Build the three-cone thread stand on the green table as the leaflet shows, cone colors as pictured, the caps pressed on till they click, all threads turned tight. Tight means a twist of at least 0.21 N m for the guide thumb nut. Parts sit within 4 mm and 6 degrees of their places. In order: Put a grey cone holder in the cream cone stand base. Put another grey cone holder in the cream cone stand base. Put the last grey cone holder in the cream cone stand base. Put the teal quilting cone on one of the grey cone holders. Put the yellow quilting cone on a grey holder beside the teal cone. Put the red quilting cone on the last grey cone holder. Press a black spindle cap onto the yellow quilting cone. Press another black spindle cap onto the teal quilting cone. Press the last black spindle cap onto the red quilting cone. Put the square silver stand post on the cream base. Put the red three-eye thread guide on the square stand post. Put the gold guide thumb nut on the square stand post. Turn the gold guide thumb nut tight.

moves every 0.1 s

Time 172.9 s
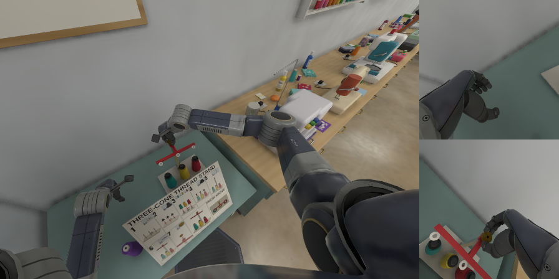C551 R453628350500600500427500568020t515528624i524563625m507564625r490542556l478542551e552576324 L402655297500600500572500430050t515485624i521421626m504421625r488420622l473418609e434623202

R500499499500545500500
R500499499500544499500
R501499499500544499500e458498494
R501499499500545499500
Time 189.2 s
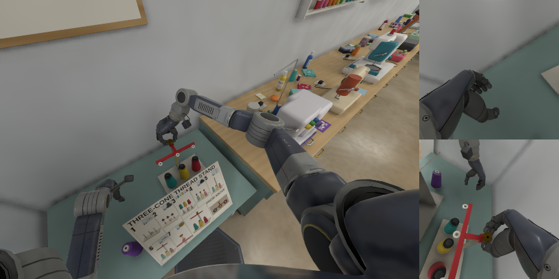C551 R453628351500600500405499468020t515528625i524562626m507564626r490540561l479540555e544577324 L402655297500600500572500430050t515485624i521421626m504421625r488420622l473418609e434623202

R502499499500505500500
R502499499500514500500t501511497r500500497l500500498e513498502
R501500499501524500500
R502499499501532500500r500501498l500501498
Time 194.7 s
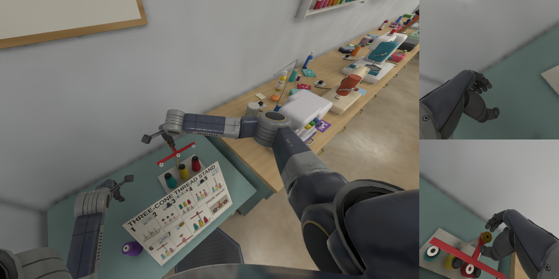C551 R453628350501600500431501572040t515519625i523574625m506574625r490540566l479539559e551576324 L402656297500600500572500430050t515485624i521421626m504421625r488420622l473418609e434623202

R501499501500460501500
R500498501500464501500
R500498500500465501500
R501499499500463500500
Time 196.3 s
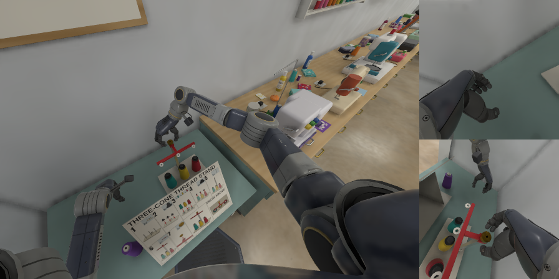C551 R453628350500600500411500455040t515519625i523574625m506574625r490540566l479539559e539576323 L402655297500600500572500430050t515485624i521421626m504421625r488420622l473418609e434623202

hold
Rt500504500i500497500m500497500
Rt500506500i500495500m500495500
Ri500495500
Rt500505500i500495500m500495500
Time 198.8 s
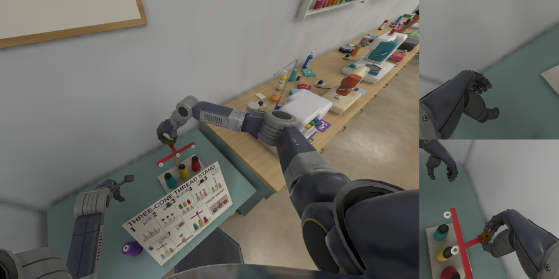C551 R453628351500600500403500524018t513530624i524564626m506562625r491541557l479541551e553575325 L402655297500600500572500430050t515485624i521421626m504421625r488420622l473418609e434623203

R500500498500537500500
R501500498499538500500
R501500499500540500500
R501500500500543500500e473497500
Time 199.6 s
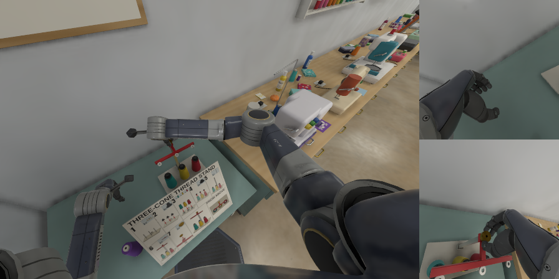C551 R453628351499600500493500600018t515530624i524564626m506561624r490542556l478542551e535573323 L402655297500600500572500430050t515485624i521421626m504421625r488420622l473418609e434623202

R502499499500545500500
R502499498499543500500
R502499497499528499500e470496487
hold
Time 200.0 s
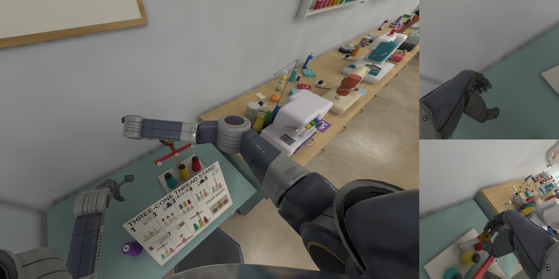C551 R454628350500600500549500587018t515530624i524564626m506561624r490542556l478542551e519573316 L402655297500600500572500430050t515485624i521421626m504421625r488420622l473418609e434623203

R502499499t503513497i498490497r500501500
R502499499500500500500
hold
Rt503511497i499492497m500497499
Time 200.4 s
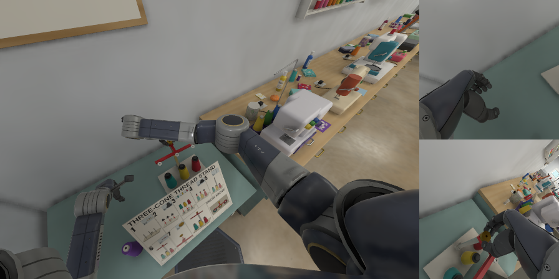C551 R453628350500600500550500587018t515529624i524564626m506561624r490543556l478542550e518573316 L402655297500600500572500430050t515485624i521421626m504421625r488420622l473418609e434623202

Rt501504499i499497499m500499500
R501499500t500499500i500501500m500501500
R501499500t500498500i500502500m500502500
Rt500497500i500503500m500503500
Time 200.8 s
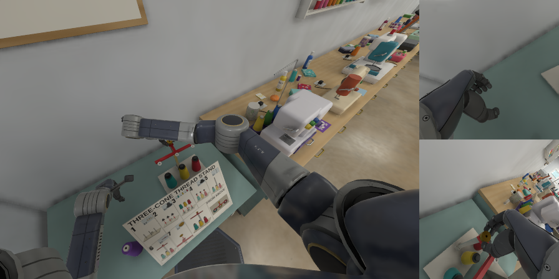C551 R453628351500600500550500587022t514527624i524566626m506562625r490543556l478542550e518573316 L402655297500600500572500430050t515485624i521421626m504421625r488420622l473418609e434623203

Rt500496500i500504500m500504500
Rt500492500i500508500m500510500r500500503l500499501
Rt501494500r500499504l501498505
Rr500498507l500499504
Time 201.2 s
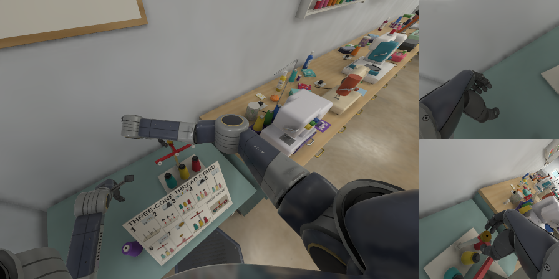C551 R453628351500600500550500587037t514521624i524573626m506572625r490542559l478540552e517573316 L402655297500600500572500430050t515485624i521421626m504421625r488420622l473418609e434623203

Rm501503501l501499506
Rr500501503
Rr500500502l501499504
R501500499500499500500r500500502l500500502
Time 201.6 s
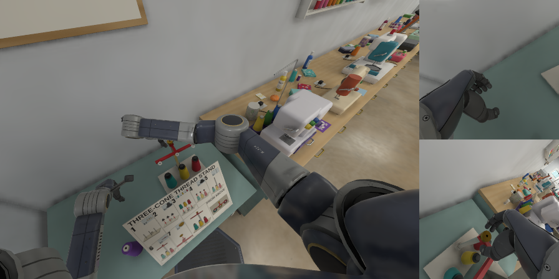C551 R453628351500600500550500587040t515519624i524575626m506574626r490541564l479539558e517573316 L402655297500600500572500430050t515485624i521421626m504421625r488420622l473418609e434623203

R501500499500491500500l500500501
R502499499500481500500r500499501
R502499499500470500500
R502499499500461501500e539499515
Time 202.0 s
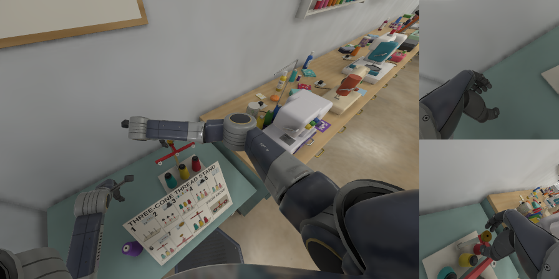C551 R453628351501600500524500597040t515519624i524575626m507574626r490540566l479539559e526574320 L402655297500600500572500430050t515485624i521421626m504421625r488420622l473418609e434623203

R502499499500457501500
R501499499500456500500
R501499499500456500500e539500506
R501500499500456501500
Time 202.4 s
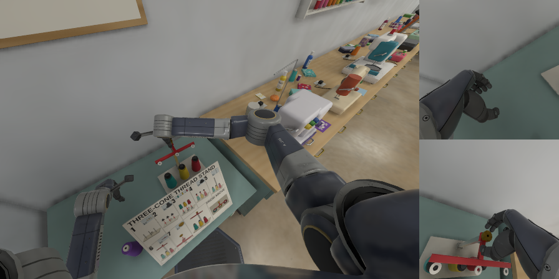C551 R453628350501600500458500591040t515519624i524575626m507574626r490540566l479539559e543574324 L402655297500600500572500430050t515485624i521421626m504421625r488420622l473418609e434623202

R501499499499458501500e530499502
R501499499499459500500e522494502
R501499500500461501500
R500498500500464501500e507502499
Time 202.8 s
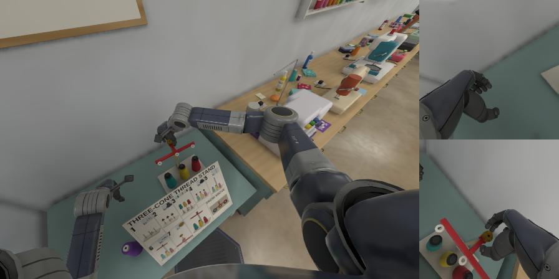C551 R453628350501600500412500548040t515519624i524575626m507574626r490540566l479539559e554573325 L402655297500600500572500430050t515485624i521421626m504421625r488420622l473418609e434623202

R500499500499465501500
R500499500500464501500
R501500499500463500500
R502500499500460499500
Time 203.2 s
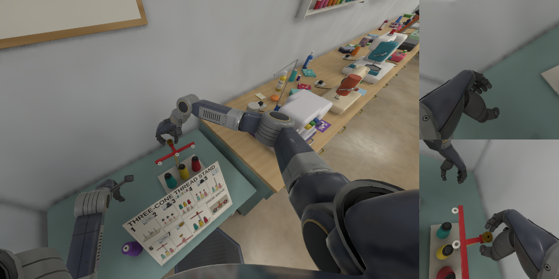C551 R453628351500600500400500495040t515519624i524575626m507574626r490540566l479539559e550577324 L402655297500600500572500430050t515485624i521421626m504421625r488420622l473418609e434623202

R501499499500458500500
R500499499500471501500
R500499498501489501500
hold
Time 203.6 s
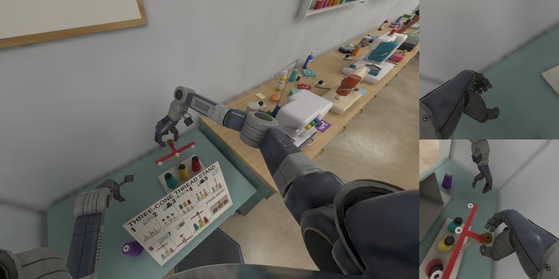C551 R453628350500600500411500455040t515519624i524575626m507574626r490540566l479539559e539576323 L402656297500600500572500430050t515485624i521421626m504421625r488420622l473418609e434623202

hold
hold
hold
Rt500505500i500494500m500494500
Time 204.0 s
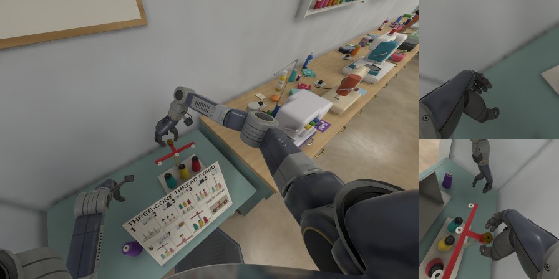C551 R453628350500600500411500455040t515519624i524575626m507574626r490540566l479539559e539576323 L402655297500600500572500430050t515485624i521421626m504421625r488420622l473418609e434623202

hold
Rt500505500i500494500m500494500
Rt500504500i500494500m500494500
Rt500504500i500494500m500494500
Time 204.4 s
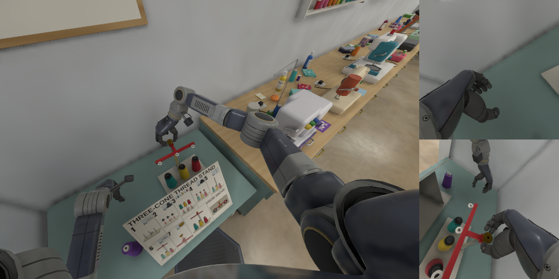C551 R453628350500600500411500455027t515525624i524567626m507567626r490540566l479539559e539576323 L402655297500600500572500430050t515485624i521421626m504421625r488420622l473418609e434623202

Rt500504500i500494500m500494500
Rt499500500i500494500m500499500
Ri500494500m500499499
Ri499493500
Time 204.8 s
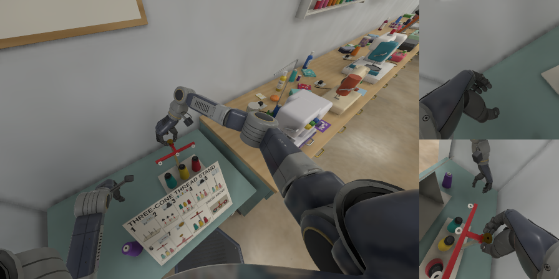C551 R453628350500600500411500455022t515525625i524560626m507564626r490540566l479539559e539576323 L402656297500600500572500430050t515485624i521421626m504421625r488420622l473418609e434623202

Rt500504499i499498499m500497499
Rt501511498i499497498m500495498r500500499l500500499
Rt502515497i499496498m499494498r500500497l500500497
Rt502516496i499494498m499493497l501500497
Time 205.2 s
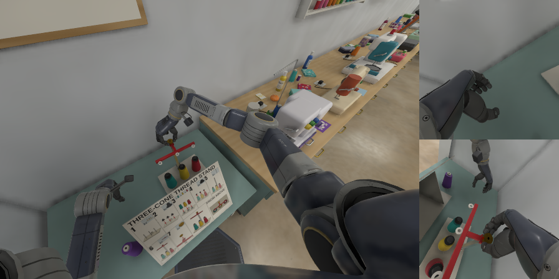C551 R453628350500600500411500455019t515527625i524559626m507563625r490540565l479539558e539576323 L402656297500600500572500430050t515485624i521421626m504421625r488420622l473418609e434623202

Rt502514496r500500497
Rm500492497r500500497l501501498
Rl501500498
R501499499500503500500r500500497l500500498e502496502
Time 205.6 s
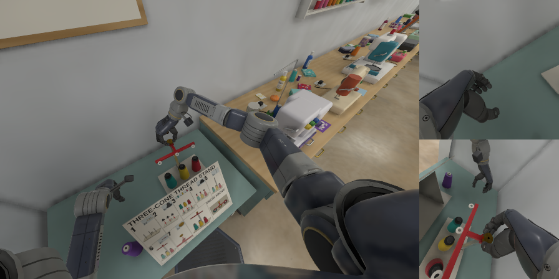C551 R453628350500600500411500455018t515528624i524558626m507563625r490540561l479540555e539576323 L402655297500600500572500430050t515485624i521421626m504421625r488420622l473418609e434622202

R501499499500512500500
R502499500500523500500r500501497l500500498
R502499499500533500500
R502499499500538500500
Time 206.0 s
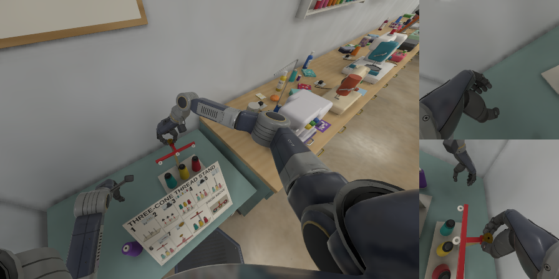C551 R453628351501600500400501494018t515528624i524558626m507563625r490541558l479539553e548576324 L402655297500600500572500430050t515485624i521421626m504421625r488420622l473418609e434623202

R502499498500538501500r499501499l500501499e521490503
R501500498500537501500e512493502
R500500499500538500500e502504499
R500499499499539500500r500501499l500501499
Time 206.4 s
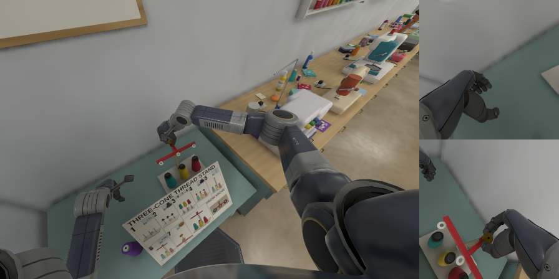C551 R453628351500600500413500549018t515528624i524558626m507563625r490541557l478541552e554575325 L402655297500600500572500430050t515485624i521421626m504421625r488420622l473418609e434623202

R500499499499540500500
R501499499500542500500
R501499499500544500500
R501499499500545499500e462498497
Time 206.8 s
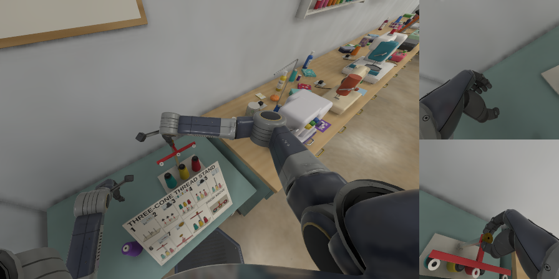C551 R453628350499600499460500592018t515528624i524558626m507563625r490542556l478541551e546576324 L402655297500600500572500430050t515485624i521421626m504421625r488420622l473418609e434623202

R501499499500545499500
R501499499500545499500
R501499499500545499500e453497487
R501499498500545499500
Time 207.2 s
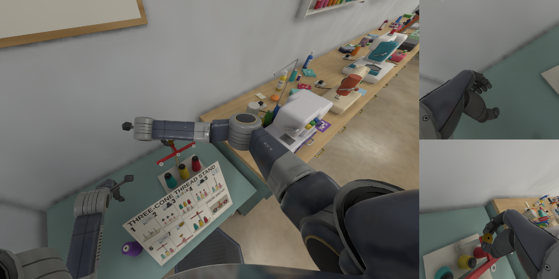C551 R453628351499600501527500596018t515528624i524558626m507563625r490542556l478541551e527575320 L402655297500600500572500430050t515485624i521421626m504421625r488420622l473418609e434623202

R502499497500536499500
R502499497499518499500
R502499498499505500500
hold
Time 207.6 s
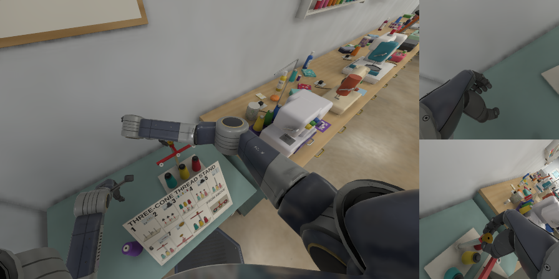C551 R453628350500600500550500587018t515528624i524558626m507563625r490542556l478541551e518575316 L402655297500600500572500430050t515485624i521421626m504421625r488420622l473418609e434623203

hold
hold
hold
R501498499
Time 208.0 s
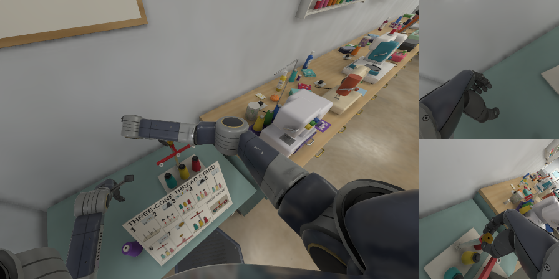C551 R453628350500600500550500587018t515528624i524558626m507563625r490542556l478541551e518575315 L402655297500600500572500430050t515485624i521421626m504421625r488420622l473418609e434623203

hold
hold
R502498499t501507499i499497499m500495499
R503498499t500501500i500499500m500499500
Rt500499500i500501500m500501500
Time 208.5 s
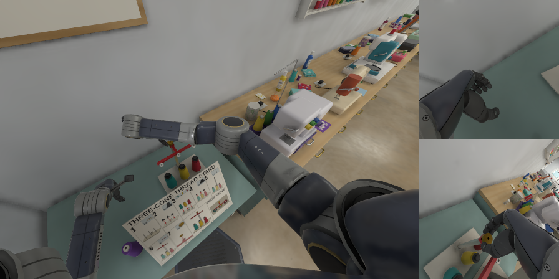C551 R454628351500600500550500587020t515526625i524559626m507564626r490542556l478541551e518574316 L402655297500600500572500430050t515485624i521421626m504421625r488420622l473418609e434623202

R502499499500499500500t500498500i500503500m500503500
R501499499500491500500t500497499i500504499m500504499
R501499499500480500500t500494500i500510500m500507500r500499502l500499501
R502500499500469500500t500493500i500513500m500508500r500500504l500499503e532500513
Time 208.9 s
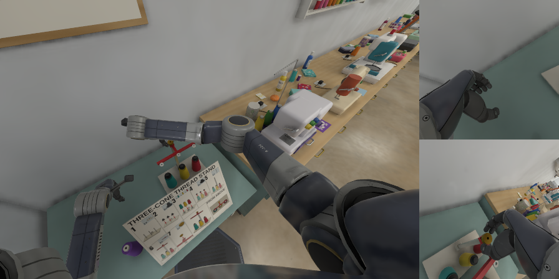C551 R453628351500600500530500595032t515521624i524567626m507570626r490541557l478541552e522575318 L402655297500600500572500430050t515485624i521421626m504421625r488420622l473418609e434623203

R502500499500460500500t500496500r500499503
R502499499500456501500t500499500r500499506l501499505e543499513
R501499499500456501500
R501499499500456500500r500500504l500500503
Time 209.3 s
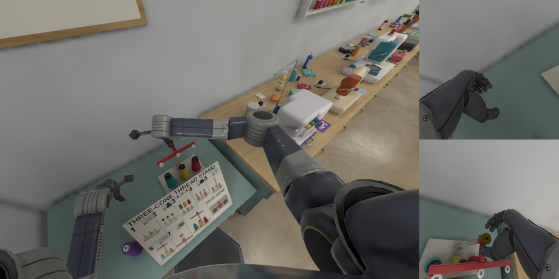C551 R453628351501600500464500593040t515519624i524574625m507574626r490540564l479539557e540575324 L402655297500600500572500430050t515485624i521421626m504421625r488420622l473418609e434623202

R501500499500456500500r500500502l500500502e536501503
R501499499499457501500r500500502
R501499499499458501500e521498501
R501499500500460501500l501500501e513495501
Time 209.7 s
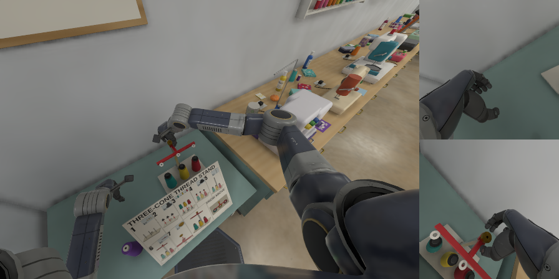C551 R453628350501600500414501552040t515519624i524574625m507574626r490540566l478539559e553575325 L402655297500600500572500430050t515485624i521421626m504421625r488420622l473418609e434623202

R500498501500463501500
R500498500500464501500
R500499499499463501500
R501500499500462500500
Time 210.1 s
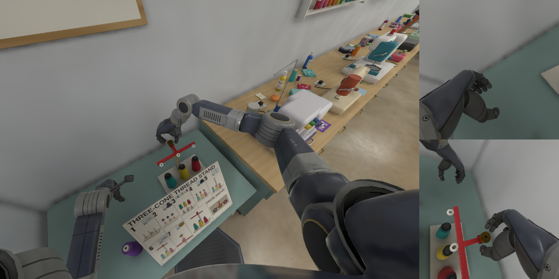C551 R453628351500600500400500498040t515519624i524574625m507574626r490540566l479539559e552577324 L402656297500600500572500430050t515485624i521421626m504421625r488420622l473418609e434623202

R501500499500459500500
R501500499500461500500
R500499499501477501500
R501498499501492500500
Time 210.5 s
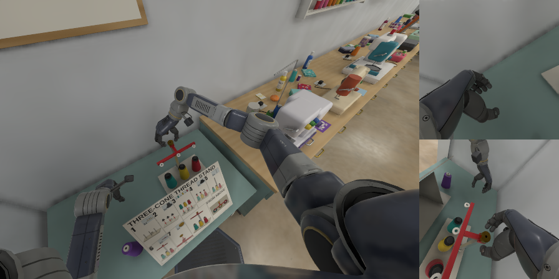C551 R453628350500600500411500455040t515519624i524574625m507574626r490540566l479539559e540577323 L402656297500600500572500430050t515485624i521421626m504421625r488420622l473418609e434622202

Re498495501
R502499499
hold
R501500499t500505500i500495500m500494500
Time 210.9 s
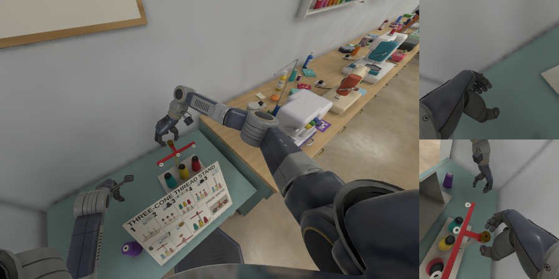C551 R453628350500600500411500454040t515519624i524574625m507574626r490540566l479539559e539575323 L402655297500600500572500430050t515485624i521421626m504421625r488420622l473418609e434623202

R502501498
R502501496t500505500i500495500m500494500
Rt500504500i500494500m500494500
R502500498t500504500i500495500m500494500
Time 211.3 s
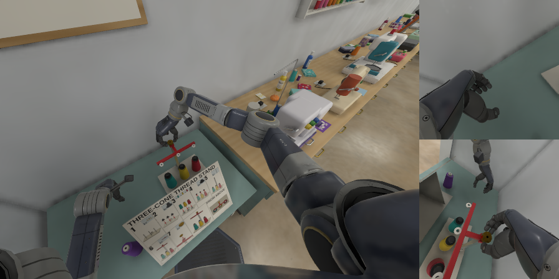C551 R454628350500600500411500454025t515525624i524566626m507565626r490540566l479539559e540576323 L402655297500600500572500430050t515485624i521421626m504421625r488420622l473418609e434623202

Rt500504500i500494500m500494500
R501499499500502500500t501500500i500494500m500498499
R501500500500509500500i500494500
R501500500500518500500t500504499i499499499m499497499
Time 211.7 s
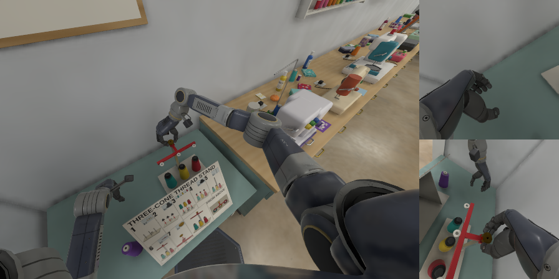C551 R454629350501600500407501464022t515525625i524560626m507563625r490540566l479539559e542576323 L402655297500600500572500430050t515485624i521421626m504421625r488420622l473418609e434623202

R501499500500529500500t500510498i499499499m499495499r500500499l500500499e526503501
R501499500500538501500t501515497i499497499m499493498r500500497l500500497
R501499498500540501500t502515496i499495499m500492497
R501499497500539501500m500491496r500500497l501500497e514503499
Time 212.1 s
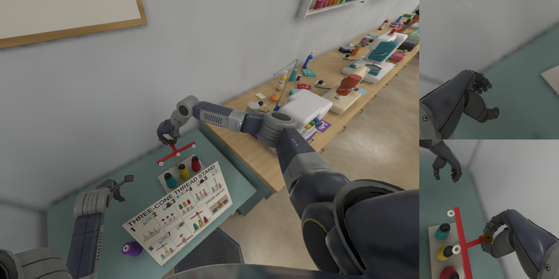C551 R453629350500600500402500518019t515528624i524561625m506563626r490540563l479539557e553577324 L402655297500600500572500430050t515485624i521421626m504421625r488420622l473418609e434623202

R500499498500540500500i499495498r500500497e503515495
R500499499500541500500r500500497l501501498e493521493
R500499500500542500500m500491497r500500497l500500498
R501499499500544500500
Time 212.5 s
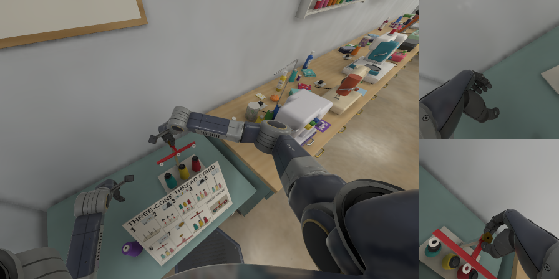C551 R453629350500600500431500573019t515527624i524560625m507563626r490540560l479540554e551583322 L402655297500600500572500430050t515485624i521421626m504421625r488420622l473418609e434623202

R501499499500546500500r500501497l500500498
R501499499500546499500e462497497
R501499499500546499500
R501499499500546499500t501514497r500501498l500501499e455493492
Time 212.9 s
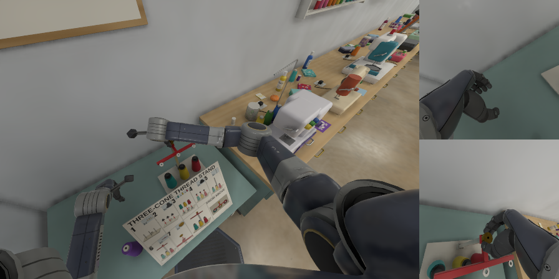C551 R453629350499600500494500600019t515528624i524560625m507563626r490541557l479540552e537584320 L402656297500600500572500430050t515485624i521421626m504421625r488420622l473418609e434623202

R501499499499545499500e454488491
R502499499500545499500
R502499498500535499500r499502499l500501499
R502499497500517499500
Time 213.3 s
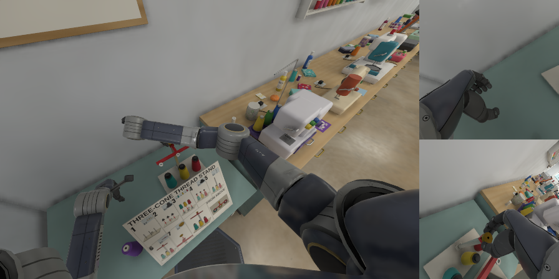C551 R454629350500600500549500587019t514528625i524560625m507563626r490543556l478542551e519580314 L402655297500600500572500430050t515485624i521421626m504421625r488420622l473418609e434623203

hold
hold
hold
hold
